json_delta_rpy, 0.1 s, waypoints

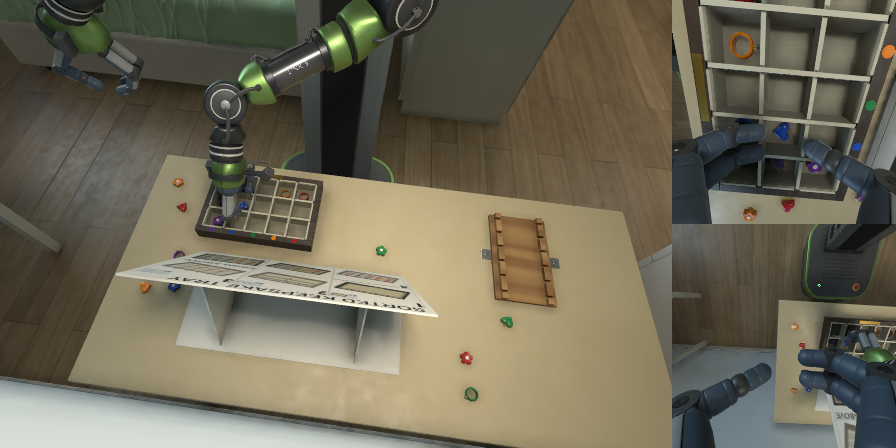R 323 -380 253, 0 0 -100, -14 99 0, 25, tips 0 -21 127, 12 21 129, -12 21 129. L 390 -176 33, -2 1 -100, 100 -3 -2, 36, tips 0 27 130, 12 -26 131, -12 -26 131. Base. Camera 797 56 730, -48 -3 -88, -11 99 3

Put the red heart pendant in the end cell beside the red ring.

{"right": {"position": {"x": 8.8, "y": 11.1, "z": -20.0}, "rotation": {"roll": 0.1, "pitch": 0.1, "yaw": 6.0}, "grip": 0.23, "thumb": {"thumb_x": 0.0, "thumb_y": -3.7, "thumb_z": 1.8}, "index": {"index_x": 0.0, "index_y": 1.1, "index_z": 1.4}, "middle": {"middle_x": 0.0, "middle_y": 1.1, "middle_z": 1.4}}, "left": {"position": {"x": -1.1, "y": 9.9, "z": 20.0}, "rotation": {"roll": -0.5, "pitch": 0.5, "yaw": 0.5}, "thumb": {"thumb_x": 0.0, "thumb_y": -0.2, "thumb_z": 0.0}, "index": {"index_x": 0.0, "index_y": -0.1, "index_z": -0.1}, "middle": {"middle_x": 0.0, "middle_y": -0.1, "middle_z": -0.1}}, "base": {"forward": 0.1, "left": 0.0, "turn_left": 0.0}}
